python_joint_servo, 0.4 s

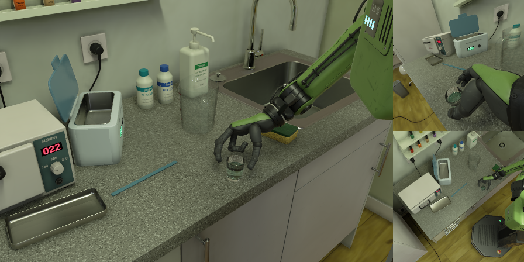R joints -52 54 94 21 96, 248 -344 45, 23 67 -70, 95 -32 0, 66, tips 15 6 124, 23 88 125, 6 88 125, -10 40 67. Torso joints 913. Camera 294 404 569, 6 -86 -51, -100 -8 1
arm.servo_j([-0.909, 0.940, 1.641, 0.370, 1.679])
arm.gripper.move(0.066)
arm.move_thumb(0.015, 0.006, 0.124)
arm.move_index(0.023, 0.088, 0.125)
arm.move_middle(0.006, 0.088, 0.125)
arm.move_ring(-0.010, 0.040, 0.067)
torso.move(0.913)

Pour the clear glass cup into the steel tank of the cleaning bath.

arm.servo_j([-0.891, 0.887, 1.644, 0.323, 1.659])
arm.gripper.move(0.067)
arm.move_index(0.023, 0.087, 0.125)
